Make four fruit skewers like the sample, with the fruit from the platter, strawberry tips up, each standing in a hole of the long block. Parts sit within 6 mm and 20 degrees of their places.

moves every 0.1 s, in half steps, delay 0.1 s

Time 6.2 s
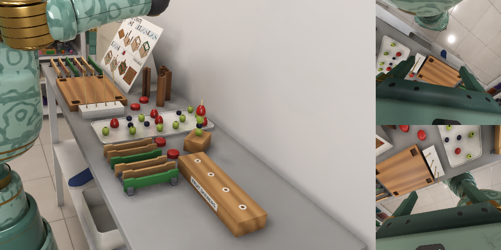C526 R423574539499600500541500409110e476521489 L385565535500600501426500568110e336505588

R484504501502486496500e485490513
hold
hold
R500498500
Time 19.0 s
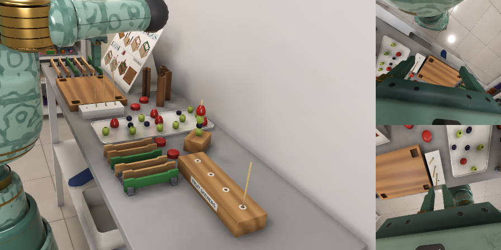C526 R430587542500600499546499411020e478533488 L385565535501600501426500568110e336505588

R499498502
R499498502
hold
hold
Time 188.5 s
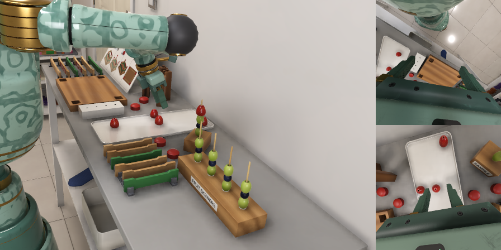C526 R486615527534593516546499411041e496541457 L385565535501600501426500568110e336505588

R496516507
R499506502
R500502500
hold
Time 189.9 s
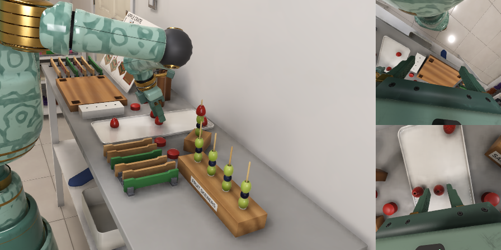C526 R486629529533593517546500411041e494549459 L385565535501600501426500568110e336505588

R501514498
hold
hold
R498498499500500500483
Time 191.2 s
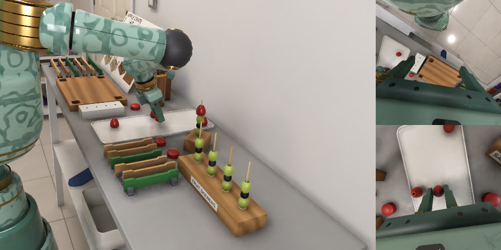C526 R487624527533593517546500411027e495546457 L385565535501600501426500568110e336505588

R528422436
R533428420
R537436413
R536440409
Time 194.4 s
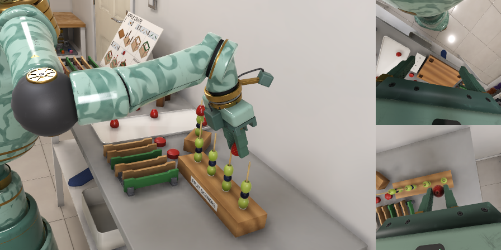C526 R533589413534593517546500411027e454547364 L385565535501600501426500568110e336505588

hold
R511500496
R522502495
R528502494
R528504494
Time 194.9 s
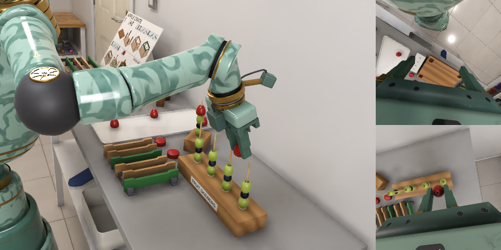C526 R536589413533593517546500411027e457546365 L385565535501600501426500568110e336505588

R520506496
R513506497
R505510498
R500514500
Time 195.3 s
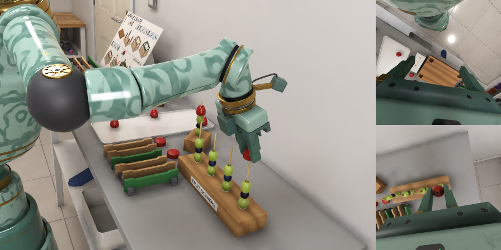C526 R540590412533593517546500411027e459546366 L385565535501600501426500568110e336505588

R498518499
R498522499e501512503
R500536500
R503544499
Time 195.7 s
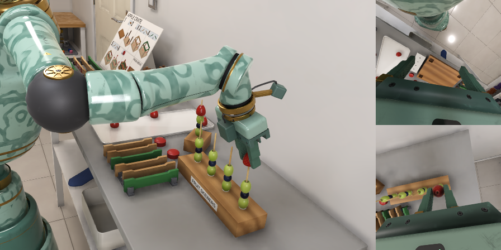C526 R539595412534593517546500411027e458547367 L385565535501600501426500568110e336505588

R501542498
R501532498
R500518500
hold
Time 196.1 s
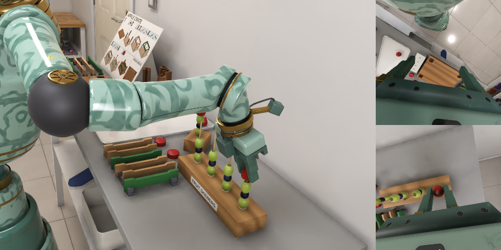C526 R540603412534593517546500411027e459548367 L385565535501600501426500568110e336505588

hold
hold
R498500499500500500513
hold
hold
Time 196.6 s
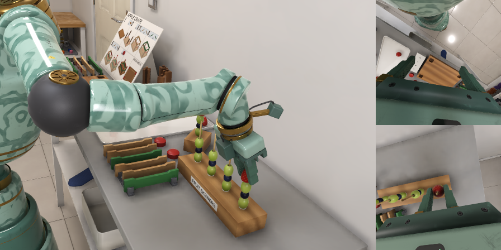C526 R540604412534593517546500411040e459548367 L385565535501600501426500568110e336505588

R500498500
R496492498
R488480496
R475460501e484504492
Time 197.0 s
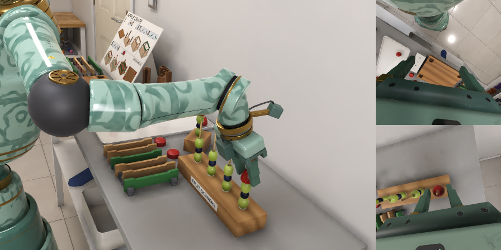C526 R539603411534593517546500411040e458548366 L385565535501600501426500568110e336505588

R462438510
R454430533
R453438564
R458456589e528482512
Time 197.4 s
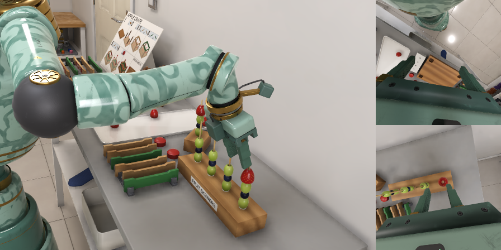C526 R530589418534592517546500411040e455545364 L384565535501600501426500568110e336505588

R465472601
R470486606
R471496608
R470502610502498501500
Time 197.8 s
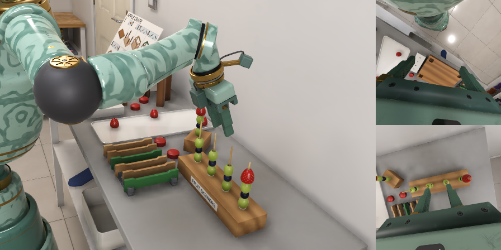C526 R524585437534593517545499411040e466540370 L385565535501600501426500568110e336505588

R468508609
R461514606
R456516601
R449518598
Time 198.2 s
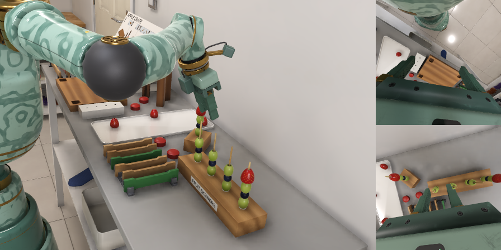C526 R517588459533593517546499411040e480535383 L385565535501600501426500568110e336505588

R440520593
R433522585502500501500
R427524580e548490584
R421526574e544484591
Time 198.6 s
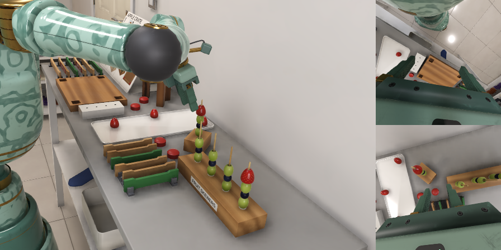C526 R502593480533593517546499411040e492533400 L385565535500600501426500568110e336505588

R417526568
R412528564502500501500
R410530560
R409530557
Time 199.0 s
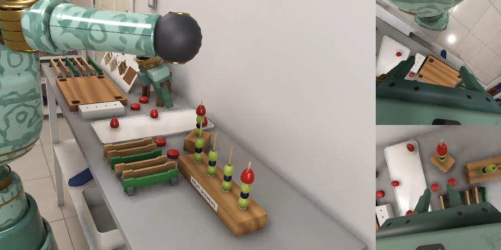C526 R484599494534593517546499411040e499532423 L385565535500600501426500568110e336505588

R407532557
R407534557
R408536555501498503500
R412540555
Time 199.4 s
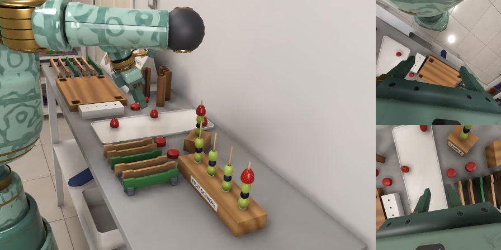C526 R468605505534593517546499411040e498534451 L385565535500600501426500568110e336505588

R418546553
R432546547
R453540537
R473530522
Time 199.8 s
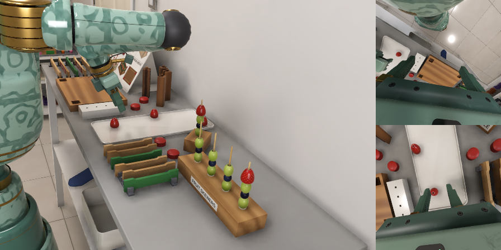C526 R451616516534593517546499411040e490541471 L384565535501600501426500568110e336505588

R488518510
R496510503502500501500
hold
R500502500
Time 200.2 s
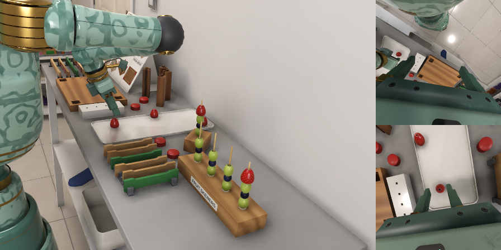C526 R450619517533593517546500411040e489543472 L385565535501600501426500568110e336505588

hold
hold
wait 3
R501510498
R501522498
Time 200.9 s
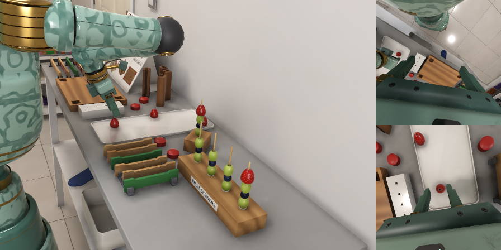C526 R450619518533593518546500411040e489544472 L385565535501600501426500568110e336505588

R501540498
R501548498
R499542497
R499530497500500500500
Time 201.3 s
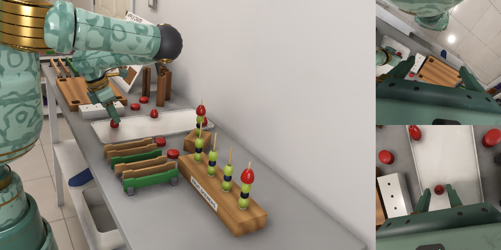C526 R450628517533593517546500411040e488551472 L385565535501600501426500568110e336505588

R501516498
hold
hold
R498498499500500500485
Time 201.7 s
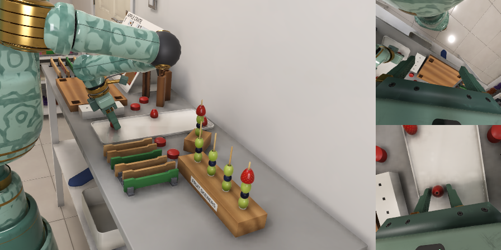C526 R450631517533593517546500411040e488552471 L385565535501600501426500568110e336505588

hold
hold
hold
hold
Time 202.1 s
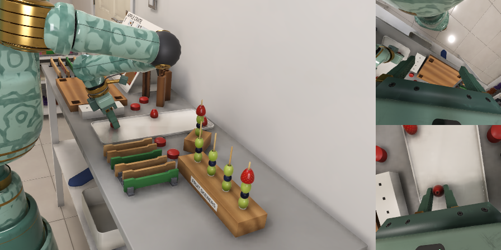C526 R450631517533593517546500411027e488552472 L385565535501600501426500568110e336505588

hold
R500486500
R504470497
R520452487
R539440475
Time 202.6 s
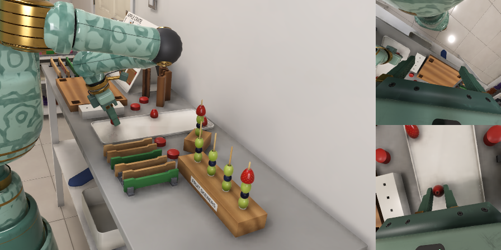C526 R453623515533593517546500411027e490548470 L384565535501600501426500568110e336505588

R561438463
R574442454
R582446452
R585450451
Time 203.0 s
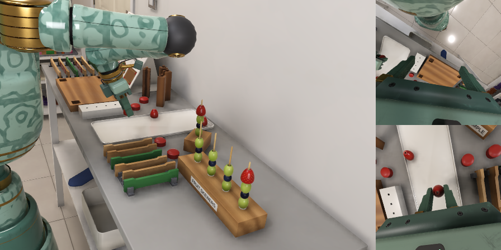C526 R466612507533593517546500411027e498538451 L385565535501600501426500568110e336505588

R586454449
R585456446499500497500
R584458443
R580460437
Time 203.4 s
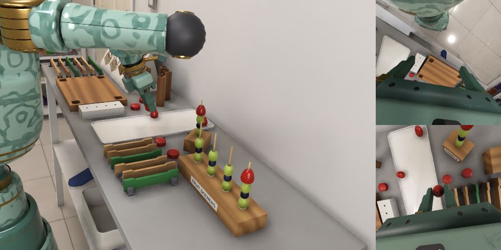C526 R484603496533593518546500411027e499533425 L385565535501600501426500568110e336505588

R577460431
R571462428
R568464422
R563464418
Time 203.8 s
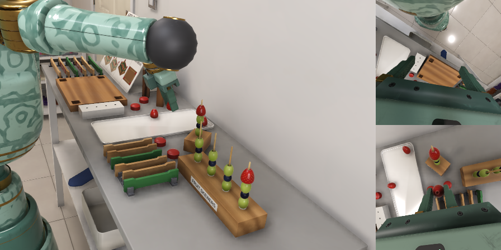C526 R499595481533593518546501411027e492533401 L385565535501600500426500568110e336505588

R555468411498502499500
R551470407
R544472403
R540474402e427524426
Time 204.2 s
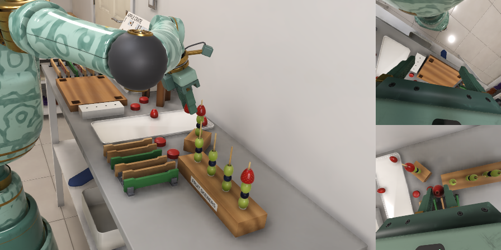C526 R511588459533593518546501411027e479536381 L385565535501600500426500568110e336505588

R538478401e429528436
R539484399498500499500e431530446
R538492401e438524458
R539500408e445522466
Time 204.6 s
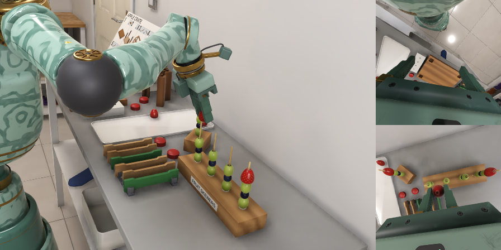C526 R519586439533593518546501411027e464542369 L385565535501600501426500568110e336505588

R534506427e463516479
R526510448498500499500e477512488
R516510472
R509506487
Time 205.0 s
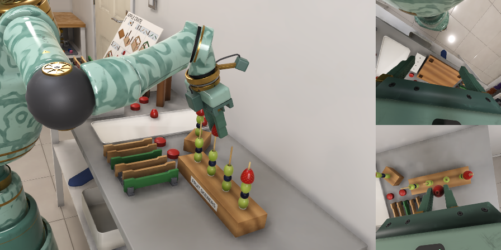C526 R524587429533593518546500411027e458545366 L385565535501600501426500568110e336505588

R503504495
R501502498
R500502500
R500502500
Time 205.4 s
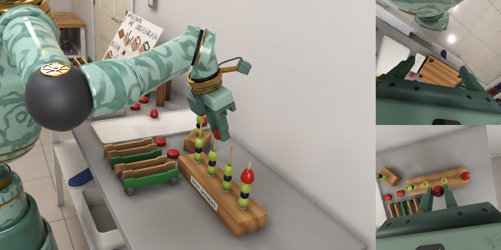C526 R525588429533593518546500411027e458545366 L385565535501600501426500568110e336505588

R498502499
hold
hold
R500500500
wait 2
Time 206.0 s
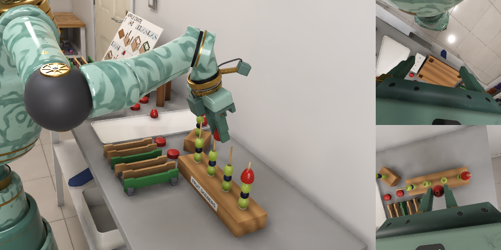C526 R524589429533593517546500411027e458545366 L385565535501600501426500568110e336505588

R513500497
R523500494
R530502495
R530504495
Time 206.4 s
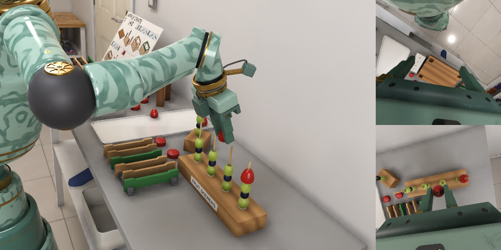C526 R529589428533593518546500411027e460545367 L385565535501600501426500568110e336505588

R521506495
R511508496
R505510498
R502514501
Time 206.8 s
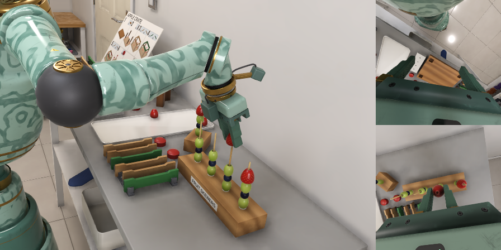C526 R532591427533593517546500411027e461544368 L385565535501600501426500568110e336505588

R500518500e501508503
R498524499e499512502
R498534499
R497544501
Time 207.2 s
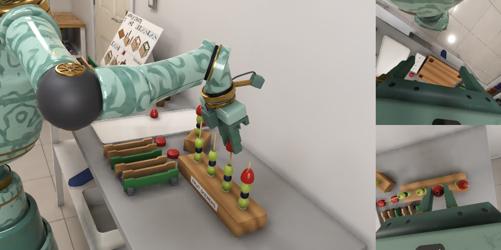C526 R532597427533593517546500411027e461546368 L385565535500600501426500568110e336505588

R500542500
R500534500
R500518500
hold
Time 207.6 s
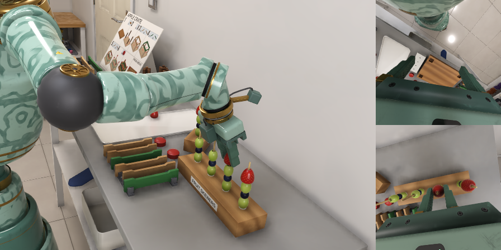C526 R532604427533593517546500411027e462546368 L385565535501600501426500568110e336505588

R498500499
hold
R498500499500500500513
R500498500
hold
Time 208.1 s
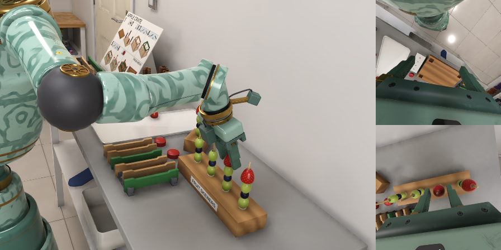C526 R532604427533593518546500411040e461546368 L385565535501600501426500568110e336505588

hold
R498498499
R490488497
R478474496500502500500
R456454507500510500500e480504490
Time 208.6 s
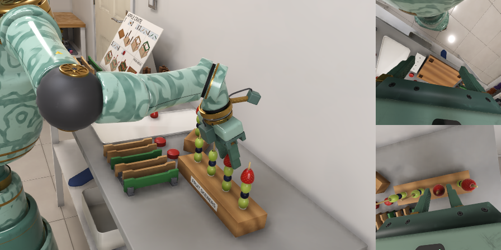C526 R531602427533593517546500411040e460546367 L385565535500600501426500568110e336505588

R438444525500518500500
R433450554500524500500
R435466577500528500500
R441482596502532501500e572472545
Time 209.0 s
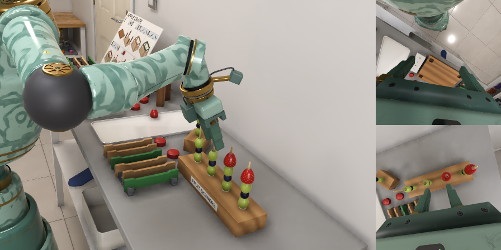C526 R518592434536593512533500406040e461542367 L384565535501600501426500568110e336505588

R447494603502534501500
R453502604502536501500
R455508605502536501500
R458512607502538501500
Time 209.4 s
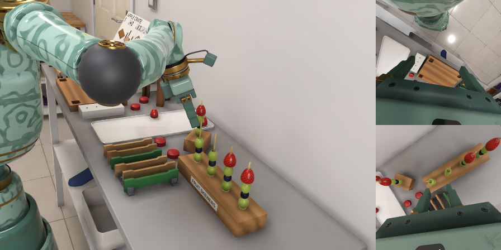C526 R508591455538593503509500400040e482536385 L385565535501600501426500568110e336505588

R459516605502540501500
R462518604502540501500e570474647
R463520602502540501500e550472655
R465522601502540501500
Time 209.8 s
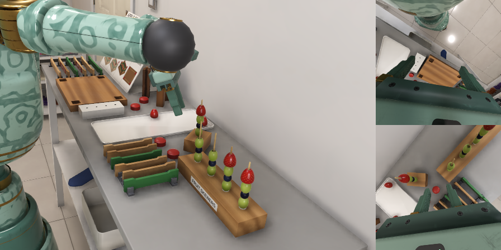C526 R500595477537593492480500402040e497530416 L385565535500600501426500568110e336505588

R465524601502538501500
R465526601502538501500
R466528604502538501500
R466532604502538501500
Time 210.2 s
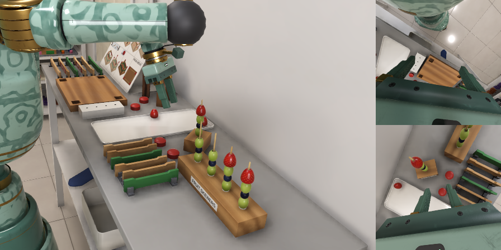C526 R492601501533592480450499413040e498528447 L385565535500600501426500568110e336505588

R468534605504536502500
R469536603504532502500
R470538601502530501500
R471544599502528501500
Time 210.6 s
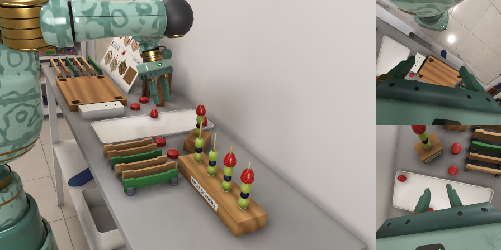C526 R487607520528592474432499427040e489533473 L385565535500600501426500568110e336505588

R473546594502526501500
R479542574502518501500
R484534550502508501500
R493522528503502499500
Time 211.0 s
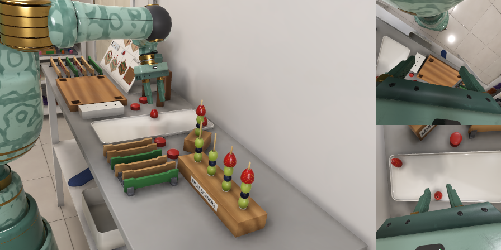C526 R481617539522592469421499439040e477542489 L385565535501600501426500568110e336505588

R498512513
R500506504
hold
hold
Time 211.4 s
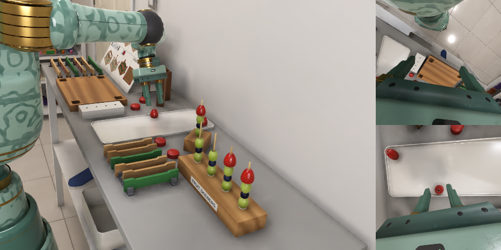C526 R481619541523593470421500439040e475543490 L385565535501600501426500568110e336505588

hold
hold
R500500500
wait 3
R500508500
R500522500
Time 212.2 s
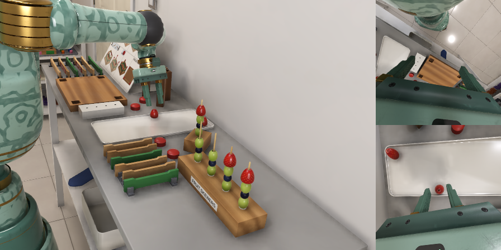C526 R481619541523593470421500439040e475544490 L385565535501600501426500568110e336505588

R500538500
R499548502
R499542502
R497530501
